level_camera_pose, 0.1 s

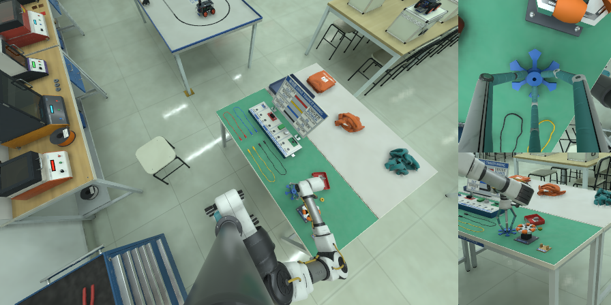R 477 1164 144, 0 100 0, -97 0 -26, 33, tips 0 -24 198, 19 11 198, -19 11 198. Base. Camera 1183, 0 93 36, 100 0 0
R619791286500600500403500474033t500500500i500500500m500500500 B500500500

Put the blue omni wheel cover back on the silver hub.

R619791286500600500403500474042t500497501i504502501m494503502
